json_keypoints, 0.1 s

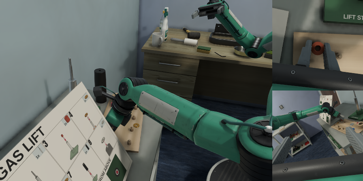R 519 -52 348, -17 98 -7, 94 14 -31, 110. L 541 611 38, 43 21 -88, 43 -90 0, 23. Camera 99 1016 549, 53 -69 -50, -78 -63 4
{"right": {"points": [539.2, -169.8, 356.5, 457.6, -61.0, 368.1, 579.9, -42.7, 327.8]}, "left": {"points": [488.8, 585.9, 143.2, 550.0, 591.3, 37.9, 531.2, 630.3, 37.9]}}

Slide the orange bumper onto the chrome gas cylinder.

{"right": {"points": [539.0, -170.2, 356.5, 457.4, -61.4, 368.1, 579.7, -43.1, 328.0]}, "left": {"points": [497.6, 585.6, 183.7, 557.4, 592.9, 78.3, 541.7, 626.5, 78.3]}}
